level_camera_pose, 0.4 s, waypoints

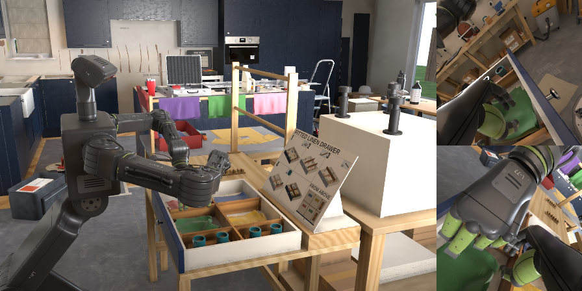R -41 619 1345, 2 100 -3, -31 3 95, 25, tips 15 27 124, 23 67 125, 6 66 126, -10 40 66, -22 39 59. L -135 620 1315, 2 100 -7, -32 7 95, 24, tips 15 -27 124, 24 -66 126, 7 -66 125, -10 -40 66, -21 -39 59. Base. Camera 717, 0 28 96, 100 0 0
R490655586502600497469503595025t500500500i500500500m500500500r500500500l500500500 L466655579502600493468507595024t500500500i500500500m500500500r500500500l500500500 B500500500

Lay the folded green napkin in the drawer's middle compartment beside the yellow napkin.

R491639581502600497469503595025t500501501 L468640573502600493469507595023
